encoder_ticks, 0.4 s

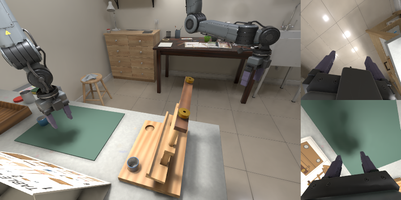R joints 46 78 -120 93 -17 -11 72, 174 -524 108, 0 0 -100, -46 89 0, 56. L joints 5 1 7 85 29 -90 -36, 444 337 169, 0 0 -100, 0 -100 0, 94. Torso joints 659. Base. Camera 776 -413 513, -73 39 -56, 49 87 -4
2576,2941,684,3108,1849,1922,2869,56,2103,2057,2130,3020,2378,1019,1636,94,659,0,0,2048

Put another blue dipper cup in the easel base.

2484,3007,652,3082,1980,1985,2824,56,2103,2057,2130,3021,2378,1019,1636,94,659,0,0,2048
